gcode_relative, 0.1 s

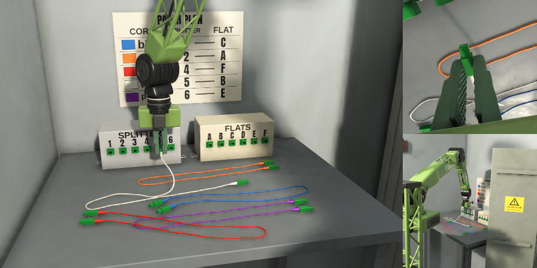R 990 2 66, 0 0 -100, -59 -81 0, 11. Base. Camera 212 545 444, 71 -63 -32, -67 -74 -1

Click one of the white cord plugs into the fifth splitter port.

G91 G1 X4.8 Y-2.3 Z-4.4 A0.0 B0.1 C1.0 S0.0
